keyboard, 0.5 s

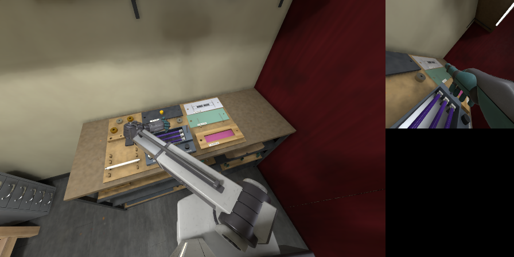R -191 702 522, 34 91 22, 77 -40 49, 0, tips 65 96 80, 22 63 102, 5 64 108, -12 60 102, -29 55 90. Base. Camera 1658, 0 80 60, 100 0 0

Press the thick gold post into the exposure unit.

> a91 f28 s29
